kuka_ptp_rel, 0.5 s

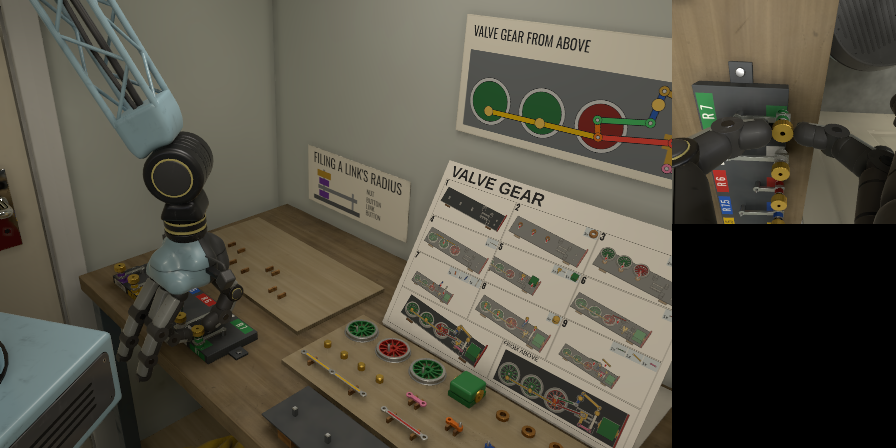R joints -32 43 -39 137 -103 -27 -43, 485 -25 42, 0 0 -100, -85 53 0, 19, tips 0 -23 158, 30 105 170, 0 19 160, -30 106 171. Torso joints 597. Base. Camera -212 -430 612, 87 23 -44, 26 -97 1

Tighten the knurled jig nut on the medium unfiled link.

PTP_REL {A1 0.12, A2 0.12, A3 0.17, A4 -0.04, A5 0.26, A6 0.07, A7 -0.22}
GRIP(23.8)
SET_thumb({thumb_x 0.0, thumb_y 1.0, thumb_z -0.1})
SET_index({index_x 0.0, index_y 16.7, index_z -11.6})
SET_middle({middle_x 0.0, middle_y 1.1, middle_z 0.0})
SET_ring({ring_x 0.0, ring_y 16.1, ring_z -11.8})
